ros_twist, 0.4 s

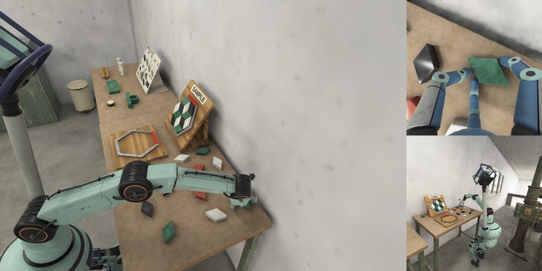R 692 -124 19, 30 33 -89, -2 -93 -35, 45, tips 0 -16 147, 53 30 147, -13 7 146. Base. Camera 278 -595 871, 33 70 -63, 91 -41 3

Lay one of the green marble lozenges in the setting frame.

twist: {linear: {x: 0.000, y: 0.000, z: 0.000}, angular: {x: 0.00, y: 0.00, z: 0.00}}
gripper: {position: 0.020}
thumb: {thumb_x: 0.000, thumb_y: 0.015, thumb_z: 0.000}
index: {index_x: -0.032, index_y: -0.018, index_z: 0.000}
middle: {middle_x: 0.020, middle_y: -0.011, middle_z: -0.002}
cmd_vel: {linear: {x: 0.000, y: 0.000}, angular: {z: 0.000}}
